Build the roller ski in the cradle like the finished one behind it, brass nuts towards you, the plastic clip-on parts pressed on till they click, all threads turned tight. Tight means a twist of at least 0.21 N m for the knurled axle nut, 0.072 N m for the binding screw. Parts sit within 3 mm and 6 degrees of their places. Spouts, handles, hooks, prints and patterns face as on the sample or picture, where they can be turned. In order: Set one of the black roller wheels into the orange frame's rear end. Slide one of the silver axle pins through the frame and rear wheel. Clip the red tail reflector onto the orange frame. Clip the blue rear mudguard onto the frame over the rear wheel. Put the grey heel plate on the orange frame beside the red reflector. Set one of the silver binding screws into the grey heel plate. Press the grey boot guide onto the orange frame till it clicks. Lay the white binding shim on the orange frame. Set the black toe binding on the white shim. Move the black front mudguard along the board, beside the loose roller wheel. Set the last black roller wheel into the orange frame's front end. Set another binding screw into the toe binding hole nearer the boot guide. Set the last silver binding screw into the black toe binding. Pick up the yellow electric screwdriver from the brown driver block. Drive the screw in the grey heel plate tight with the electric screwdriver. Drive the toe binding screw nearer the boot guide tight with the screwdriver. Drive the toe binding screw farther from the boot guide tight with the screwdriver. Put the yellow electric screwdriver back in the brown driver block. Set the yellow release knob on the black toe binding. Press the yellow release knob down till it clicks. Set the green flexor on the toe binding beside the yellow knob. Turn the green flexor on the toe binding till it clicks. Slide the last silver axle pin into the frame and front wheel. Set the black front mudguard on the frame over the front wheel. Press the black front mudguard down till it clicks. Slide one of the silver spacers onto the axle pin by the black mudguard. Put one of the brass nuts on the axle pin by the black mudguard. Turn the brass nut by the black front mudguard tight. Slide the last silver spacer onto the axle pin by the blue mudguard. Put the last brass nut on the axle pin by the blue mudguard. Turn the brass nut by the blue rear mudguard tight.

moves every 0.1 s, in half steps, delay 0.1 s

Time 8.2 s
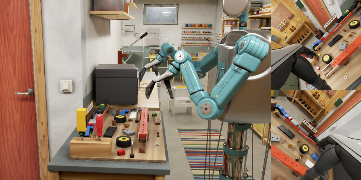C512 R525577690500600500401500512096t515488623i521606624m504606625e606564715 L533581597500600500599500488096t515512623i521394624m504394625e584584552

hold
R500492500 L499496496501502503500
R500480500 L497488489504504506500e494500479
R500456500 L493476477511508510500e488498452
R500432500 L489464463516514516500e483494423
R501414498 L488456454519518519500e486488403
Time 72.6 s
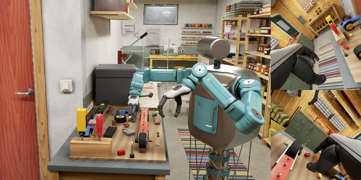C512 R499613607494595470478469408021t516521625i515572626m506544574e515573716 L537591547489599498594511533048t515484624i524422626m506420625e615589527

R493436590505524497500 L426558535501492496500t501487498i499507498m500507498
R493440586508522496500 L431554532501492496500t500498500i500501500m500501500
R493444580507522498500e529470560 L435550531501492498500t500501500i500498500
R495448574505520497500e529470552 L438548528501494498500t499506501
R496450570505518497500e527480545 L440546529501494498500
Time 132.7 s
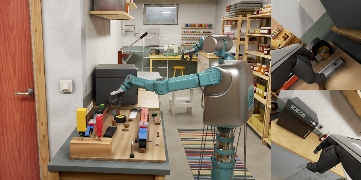C512 R608568857483598506406482530021t515522625i515572626m506544574e702560862 L466634744492600501600508495025t515481624i515426626m506457574e543586687

L500506500500500500500
hold
hold
L500506500
L498512499
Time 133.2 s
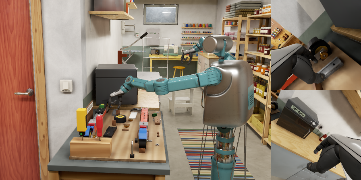C512 R608568857483598505406482530021t515522625i515572626m506544574e702560862 L465636744491600501600509495025t515481624i515426626m506457574e543587688

L498522499500502500500
L500528500
L500532500
L500528500
L500522500
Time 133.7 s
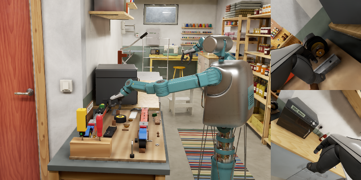C512 R608568857483598505406482530021t515522625i515572626m506544574e702560862 L465642744491600501599509494025t515481624i515426626m506457574e544590688

L500514500
L500506500
hold
Lt500497500i500504500
Lt500495500i500506500
hold
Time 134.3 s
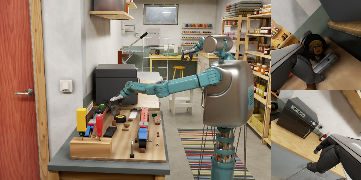C512 R609568857483598505406482530021t515522625i515572626m506544574e702560862 L465645744492600501599509494024t515481624i515426626m506457574e544591689

Lt500495500i500506500
Lt500495500i500506500
Lt500495500i500506500
Lt500494500i500502500
Lt500494499i500507498
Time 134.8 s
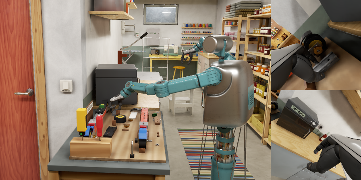C512 R609568857483598505406482530021t515522625i515572626m506544574e702560862 L465645744492600501599508494016t515477625i515434626m506457574e544591689

Lt501485496i502515495m500500497
Lt502477493i503523492
Lt502475492i504523491m500500497
Lt502475492i504524491m500500497
Lm500500497
Lm500500497
Lm500500497
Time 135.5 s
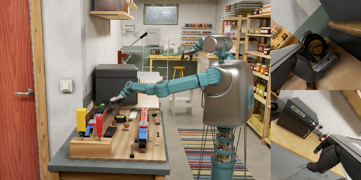C512 R609568857483598505406482530021t515522625i515572626m506544574e702560862 L465645744492600501599508494014t515475624i515436625m506456569e544591689

hold
L500496500m500500497e496488499
L500488500e497488497
L500470500m500500497
L501450496
L508438484
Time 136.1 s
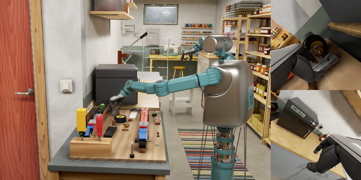C512 R608568857483598505406482530021t515522625i515572626m506544574e702560862 L465642744491600501599509494014t515475624i515436625m506456565e544589688

L521442463m500499499
L535458438
L546472416
L552486406e526484389
L553490402
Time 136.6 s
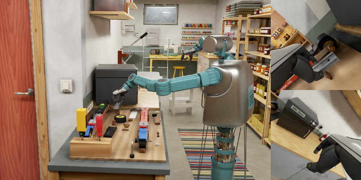C512 R609568857483598505406482530021t515522625i515572626m506544574e702560862 L472629732491600501599509494014t514475624i515436625m506455563e545585671

L555490402
L555490402
L553490404499500497500
L552490406
L550492413
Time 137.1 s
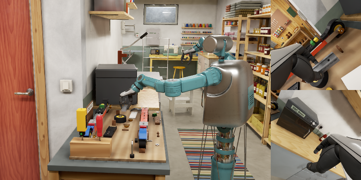C512 R608568857483598505406482530021t515522625i515572626m506544574e702560862 L486626707491600501599509494014t514474624i515436625m506455563e556579644

L545490420
L541490425
L539492426
L539492426
L541492427498498499500e566474459
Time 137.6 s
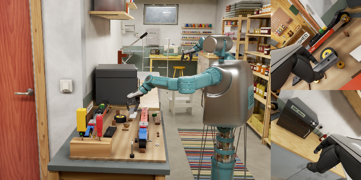C512 R608568857483598505406482530021t515522625i515572626m506544574e702560862 L498624685491600500599509494014t514474624i515436625m506455563e573571627

L541492427
L541492427
L541492427
L541492427
L536498436
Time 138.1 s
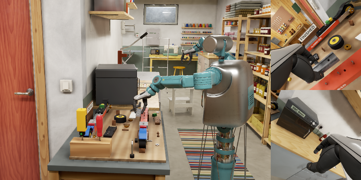C512 R608568857483598505406482530021t515522625i515572626m506544574e702560862 L509622666491600500599509495014t514474624i515436625m506455563e592564617

L527506450
L516512470t504475492
L507516485
L501512496
L500506500
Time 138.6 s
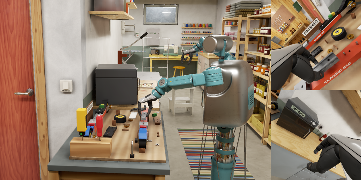C512 R609568857483598505406482530021t515522625i515572626m506544574e702560862 L515624655491600500599509495014t514474624i515436625m506455563e603559615

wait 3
L500500500
L500502500502498501500
L500506500
L500510500
L502512501
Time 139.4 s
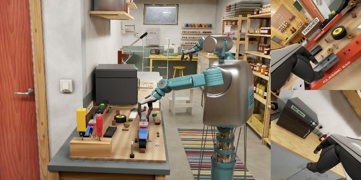C512 R608568857483598505406482530021t515522625i515572626m506544574e702560862 L515625655491600500600509496014t515475624i515436625m506455563e602560615

L502512501
L500508500
hold
hold
hold
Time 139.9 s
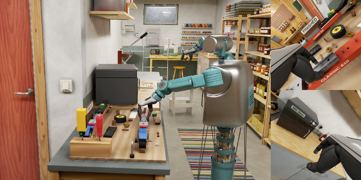C512 R608568857483598505406482530021t515522625i515572626m506544574e702560862 L515627655491600500600509496014t515475624i515436625m506455563e602560615

L500504500t505466486i506533485
L500508500t505462484i507536482
L500512500t506461483i508537481
L500518500
L500526500
L498532499
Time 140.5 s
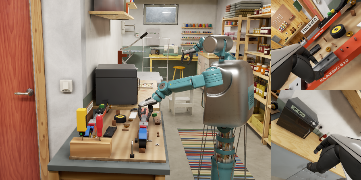C512 R609568857483598505406482530021t515522625i515572626m506544574e702560862 L515628655491600500599509496013t515474624i515436625m506455563e602560615

L498534499t505462484i508538481
L498536499
L498536499
L498534499499500496500
L498530499
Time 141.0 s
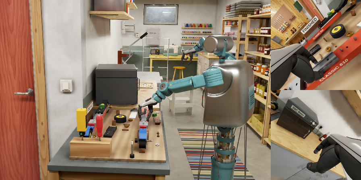C512 R609568857483598505406482530021t515522625i515572626m506544574e702560862 L515629655490599500599510496013t514473624i515436625m506455563e601561615

L498524499
L498514499
L498502499
L498498499
L498494499
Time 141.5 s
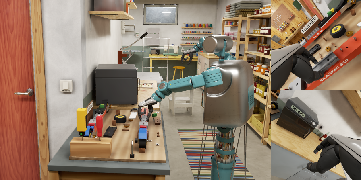C512 R609568857483598505406482530021t515522625i515572626m506544574e702560862 L515628655492600500600508496013t514474624i515436625m506455563e601560615

L500494500
hold
hold
hold
hold
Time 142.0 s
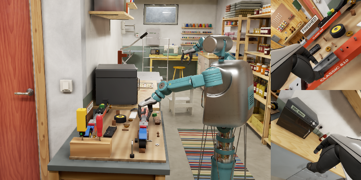C512 R608568857483598506406482530021t515522625i515572626m506544574e702560862 L515628655492600500600508496013t514474624i515436625m506455563e601560615

hold
hold
hold
hold
hold
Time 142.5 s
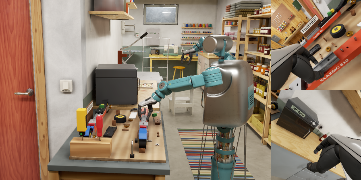C512 R608568857483598505406482530021t515522625i515572626m506544574e702560862 L515628655492600500600508496013t514474624i515436625m506455563e602560615

hold
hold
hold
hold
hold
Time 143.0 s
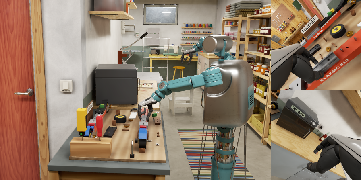C512 R608568857483598505406482530021t515522625i515572626m506544574e702560862 L515628655492600500600508496013t514474624i515436625m506455563e602560615

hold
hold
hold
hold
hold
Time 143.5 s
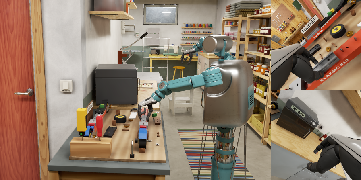C512 R608568857483598505406482530021t515522625i515572626m506544574e702560862 L515628655492600500600508496013t514474624i515436625m506455563e602560615

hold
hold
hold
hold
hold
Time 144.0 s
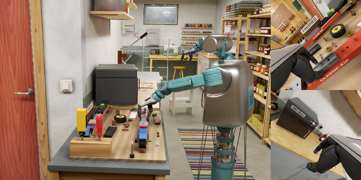C512 R608568857483598505406482530021t515522625i515572626m506544574e702560862 L515628655492600500600508496013t514474624i515436625m506455563e601560615

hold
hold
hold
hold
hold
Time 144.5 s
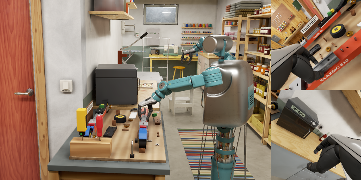C512 R608568857483598505406482530021t515522625i515572626m506544574e702560862 L515628655492600500600508496013t514474624i515436625m506455563e601560615

Lt504463485i507536483
L500498500t501481495i503518494
L500500500t500501500i500500499
Li500499500
L500498500t500501500i500498500
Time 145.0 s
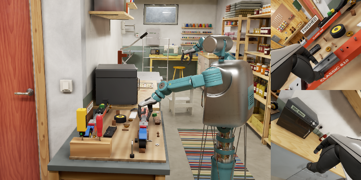C512 R608568857483598505406482530021t515522625i515572626m506544574e702560862 L515628655492600500600508496015t514475624i515436626m506455563e601560615

L500494500t500501500i500498500
L500486500t500502500i500497500e507504498
L502474501t501507500i500492500m500501504
L500462500t501505500m500502507
L500450500t501503500m500501509
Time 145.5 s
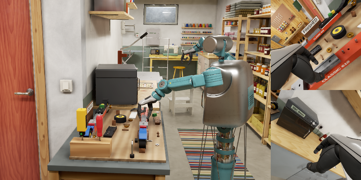C512 R608568857483598505406482530021t515522625i515572626m506544574e702560862 L515625655492600500600508496021t514479625i515431626m506456564e602560615

L500446500t500499500
L502454501m500499504
L500468500t500499500
L500484500m500500502
L500494500
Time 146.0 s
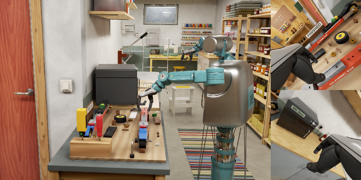C512 R609568857483598505406482530021t515522625i515572626m506544574e702560862 L515613655492600500600508496025t515481625i515425626m506456573e605558615

hold
hold
B499503499
B497510495
B494521490
B491532485
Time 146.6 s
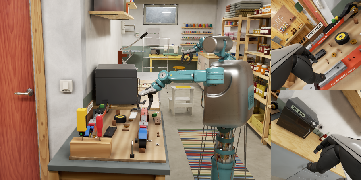C512 R609569856483598505406482530021t515522625i515572626m506544574e702560860 L514612654492600500600508495025t515481625i515425626m506457574e604558614

B488541480
B486549476
B485556473
B484560470
B483563469
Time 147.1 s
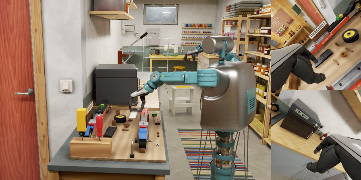C512 R612568836484598507409482537021t515522625i515572626m506544574e705560833 L501612643492600501599508487025t515481625i515425626m506457574e587558596

B483563469
B483561470
B484558471
B485553474
B487546477
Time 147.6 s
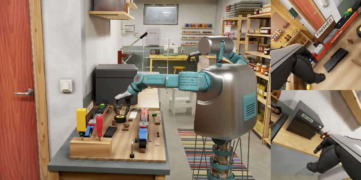C512 R613568808485598509414482548021t515522625i515572626m506544574e705560794 L480613629492600502597508476025t515481625i515425626m506457574e560558572

B490537481
B492528486
B495517492
B498507497
hold
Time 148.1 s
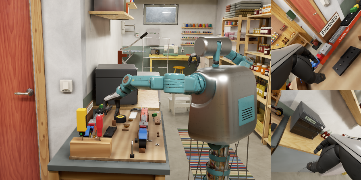C512 R612568792485598510417482553021t515522625i515572626m506544574e703560773 L468613622492600502595508470025t515481625i515425626m506457574e544558561

hold
hold
hold
hold
hold
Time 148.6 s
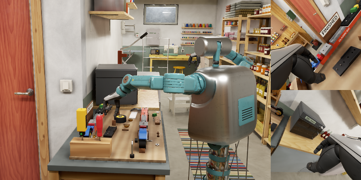C512 R612568793485598510417482553021t515522625i515572626m506544574e703560773 L468613623492600502595508470025t515481625i515425626m506457574e544558561

hold
Lt500503501i500496501
Lt500512501i500485501
Lt500523500i500475499
Lt500527498i500474497
Lt500521497
hold
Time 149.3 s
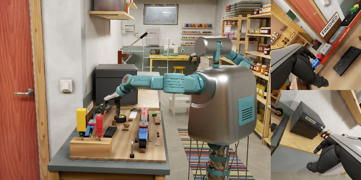C512 R612568793485598510417482553021t515522625i515572626m506544574e703560773 L468613623492600502595508470056t515501625i515403626m506457574e544558561

hold
hold
hold
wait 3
L505504516503502503500t500496501i500504501
L510508535509504505500t500488502i500512502
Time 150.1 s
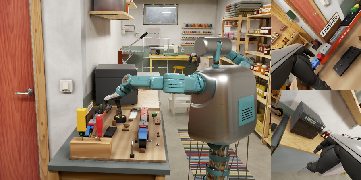C512 R612568793485598510417482553021t515522625i515572626m506544574e703560773 L468613623492600502595508470071t515512623i515395624m506457574e544558561

L517516563518508510500t500484501i500517497
L525522584524510516500t500485496i500514495
L529526598528512518500t500488491i500512488
L530526602528514518500t500489485i500505493
L530528602528514518500t500493489i500504493
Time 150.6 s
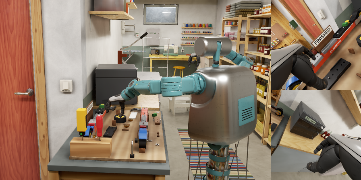C512 R612568793485598510417482553021t515522625i515572626m506544574e703560773 L473617640482597519591523466043t515493621i515415619m506457574e541562561

L530528602528512518500t500496492i500503494
L530526602528512518500t500496500i501506497m500500499
L528526602526510517500t500500499i500501498m499500500
L526524599516504508500i500499499
L524520594503498497500
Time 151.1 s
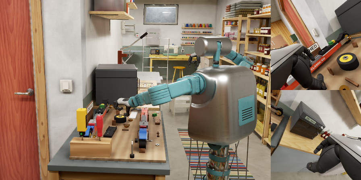C512 R612568793485598510417482553021t515522625i515572626m506544574e703560773 L480624668472585544582545464031t515485610i516422611m506457574e527573570

L519518588491492489500i500499499
L518518586483486482500m501500500
L519516584480484479500e430492629
L519518584478484478500e442484632
L517516583477484480500e457486637
